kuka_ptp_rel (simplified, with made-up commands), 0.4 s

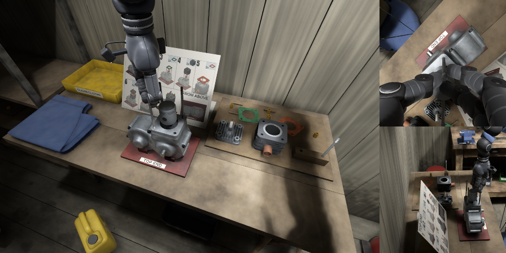R joints 122 3 -91 113 -77 29 168, 505 203 281, 0 1 -100, 82 58 0, 0, tips 0 -12 175, 15 14 179, -15 6 176. Torso joints 611. Base. Camera 134 16 606, 66 14 -74, 21 -98 0

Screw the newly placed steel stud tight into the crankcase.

PTP_REL {A1 0.03, A2 -0.02, A3 0.01, A4 0.03, A5 0.02, A6 0.02, A7 0.05}
GRIP(13.3)
SET_thumb({thumb_x 0.0, thumb_y -3.9, thumb_z 0.5})
SET_index({index_x 0.0, index_y 1.0, index_z -0.3})
SET_middle({middle_x 0.0, middle_y 6.8, middle_z 1.9})
